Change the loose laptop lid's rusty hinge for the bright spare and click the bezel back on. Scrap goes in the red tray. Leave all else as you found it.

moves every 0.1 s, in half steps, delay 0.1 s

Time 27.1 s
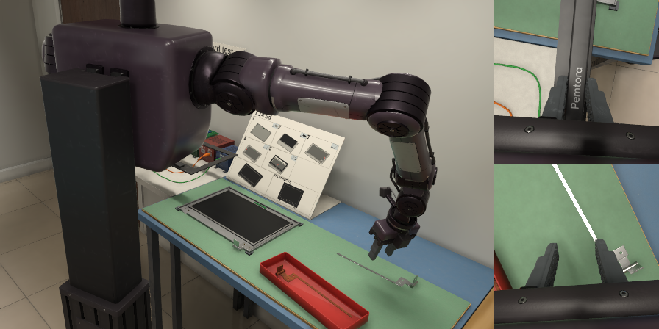C524 R596671495488595529591499541043e566552435 L428661617533591473437500423021e366563581

R559504495496468499500
R541502496497476498500
R522500497497486498500
R512500497498490499500e507506530
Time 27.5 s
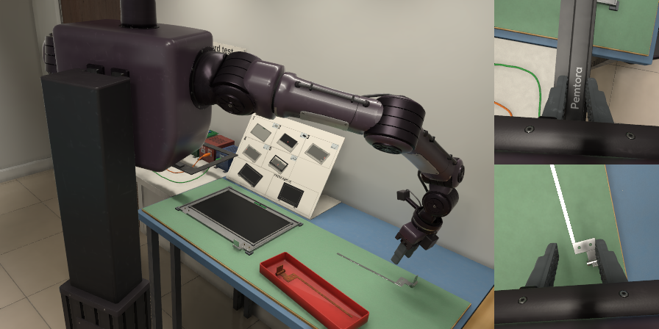C524 R610672495482596523578500562043e568564445 L428661617533591473437500423021e366562581

R511500499500490500500e510496536
R517498498498490499500e508490539
R517500498498492499500e509496537
R518498499498492499500e508494539
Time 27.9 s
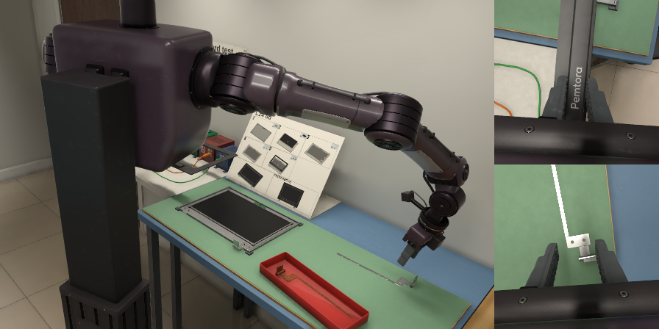C524 R613673494480596521573500568043e570562452 L428661617533591473437500422021e366562581

R522500494498488499500e506496545
R524498495500486497500e509500544
R514498495
hold
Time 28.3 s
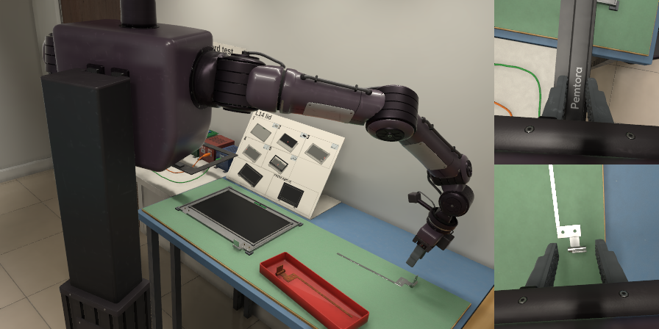C524 R618673494480596519568500573043e571561458 L428661617533591473437500423021e366562581

hold
hold
hold
hold
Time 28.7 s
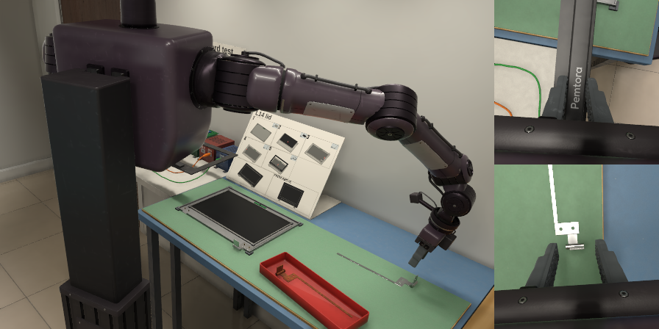C524 R619673494480596519567500574043e571561459 L428661617533591473437500422021e366562581

R497496500
hold
hold
hold
R497522498
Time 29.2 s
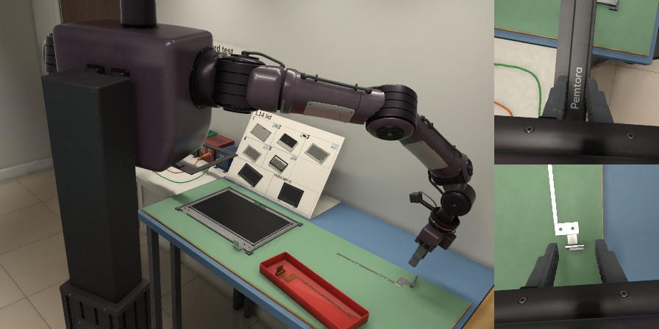C524 R619673494480596519567500574043e571561459 L428661617533591473437500423021e366562581

R496544495500502500500
R496548495
R498542496
R497538498
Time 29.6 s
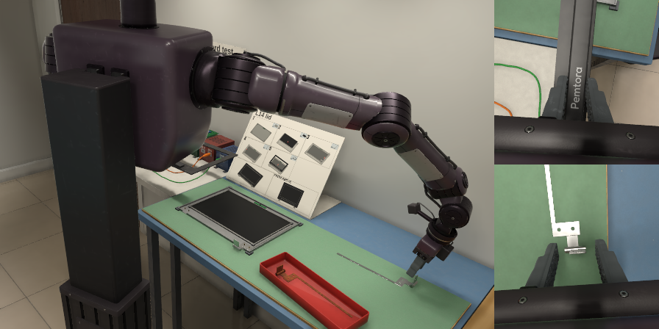C524 R619682493480596519568500573043e571566462 L428661617533591473437500422021e366563581

R497532498
R496516499
hold
hold
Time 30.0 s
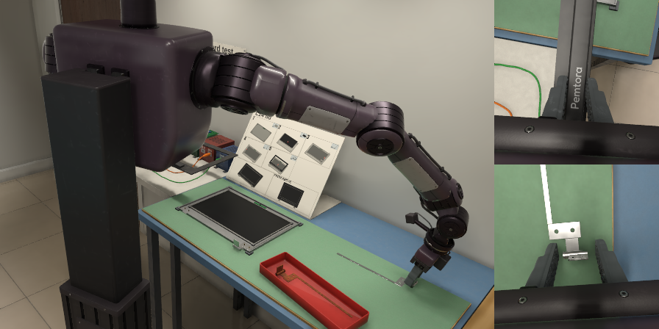C524 R619688493480596519568500573043e569572465 L428661617533591473437500423021e366562581

hold
R498498499
hold
R496498499500500500460
R496496499500500500460
R498496499500500500460
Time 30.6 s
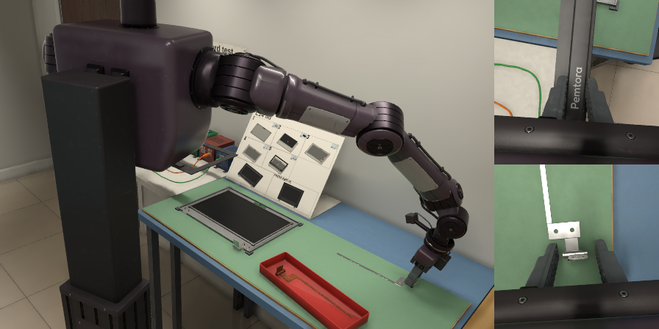C524 R619688493480596519568500573043e569572465 L428661617533591473437500422021e366562581

hold
R496498499500500500469
hold
hold
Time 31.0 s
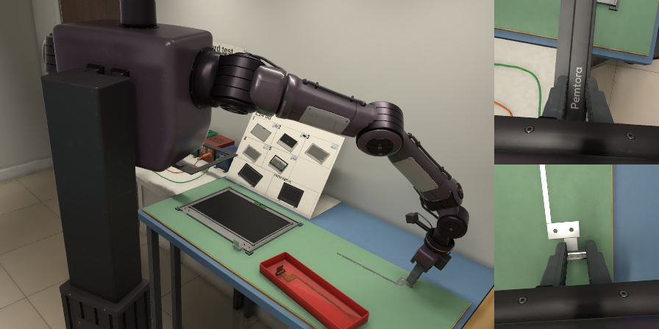C524 R619688493480596519568500573021e569572466 L428661617533591473437500423021e366562581

hold
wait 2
R493474502500504500500
R482450507500508500500
R457444517500516500500
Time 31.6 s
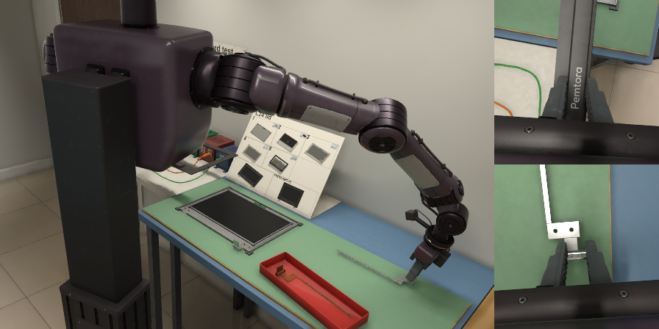C524 R617683494480596519570500571021e571567461 L428661617533591473437500423021e366562581

R429448531500524500500
R412462539500526500500
R405480546502526501500
R402490549502526501500
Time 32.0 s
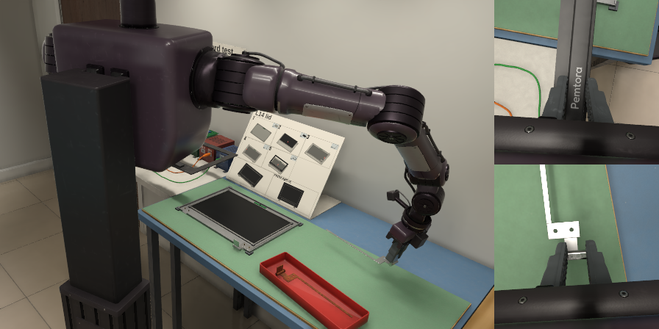C524 R600675502485596523583500556021e569558445 L428660617533591473437500422021e366563581

R404492547500524500500
R405492546500524500500
R403492544502526501500
R402492543502526501500
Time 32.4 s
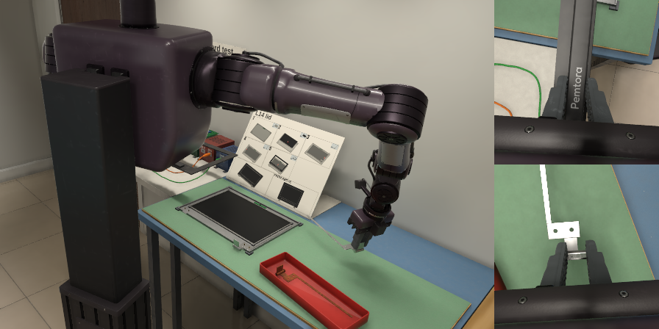C524 R579674513490596525592500539021e568557441 L428661617533591473437500423021e366563581

R404492543502526501500
R406494544502524501500
R403494544500524500500
R405494546500526500500e513512555
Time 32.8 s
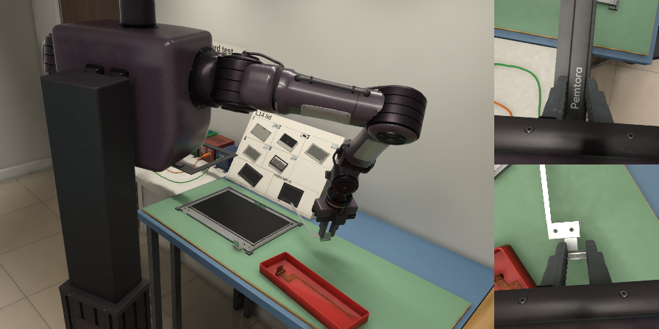C524 R557672523495596527598500520021e569559445 L428661617533591473437500422021e366563581

R406496544502526501500e511516561
R406496544502526501500e509522570
R404500540499526502500
R406498544500526500500
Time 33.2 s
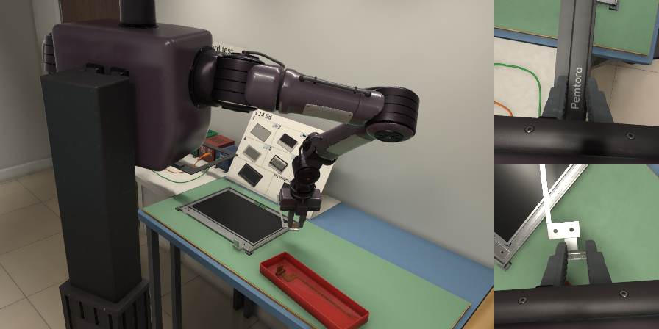C524 R536672533500596527600500500021e571563460 L428661617533591473437500423021e366563581

R406500541500526500500
R406500544500526500500
R404500543500526500500
R406502541500526500500
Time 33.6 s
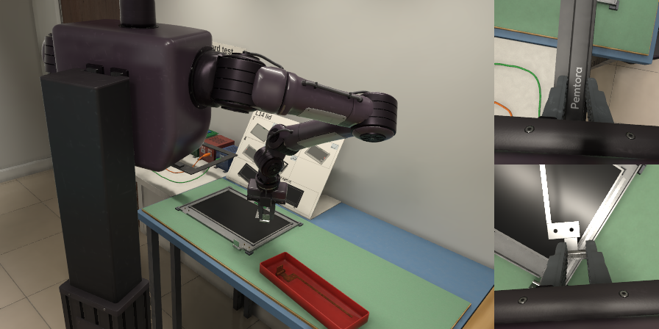C524 R515672543506596527598500480021e567572483 L428661617533591473437500423021e366562581

R406504541502526501500
R406504541502526501500e431544606
R406504541500526500500
R406504541500528500500
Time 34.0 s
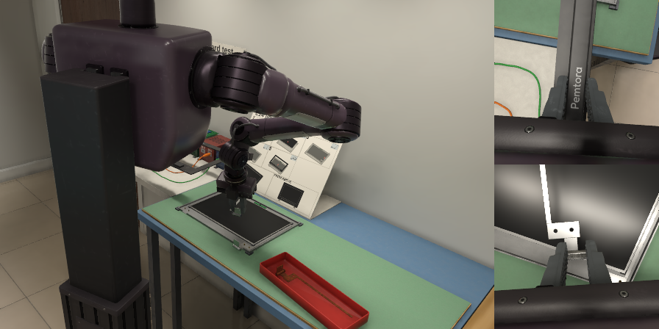C524 R494674552511596525592500461021e552583506 L428661617533591473437500423021e366563581

R406504541500528500500
R404504540500526500500e396508584
R405504538502526501500e393478587
R408504538502524501500e389466579
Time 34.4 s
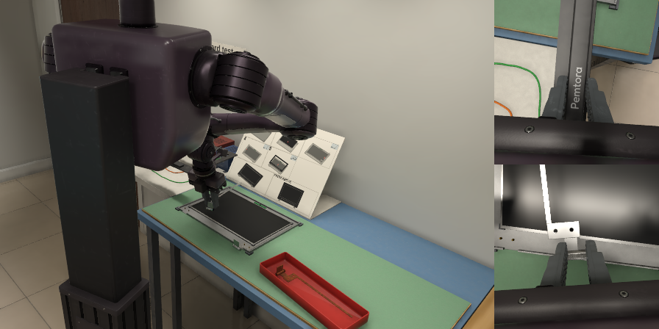C524 R473675562516596522582500443021e529585525 L428661618533590473437500422021e366562581

R414506537500522500500e388470561
R427512533500518500500e403488534
R445520523502514501500e426506514
R463530512e449516501
